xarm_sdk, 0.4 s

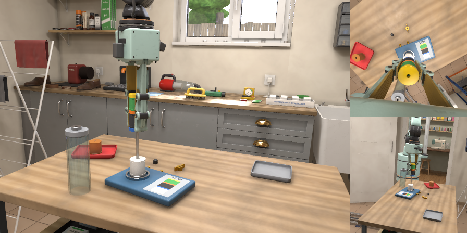R 712 -190 1039, 0 0 -100, 34 -94 0, 45. Base. Camera 689 -975 1220, 16 96 -21, 99 -16 3
arm.set_servo_cartesian([711.6, -189.7, 1038.6, -179.9, 0.1, 19.8])
arm.set_gripper_position(219)
base.move(0.0, 0.0, 0.0)

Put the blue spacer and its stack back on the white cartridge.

arm.set_servo_cartesian([712.3, -189.7, 1015.7, -180.0, 0.0, 19.8])
arm.set_gripper_position(173)
base.move(0.1, 0.1, 0.0)
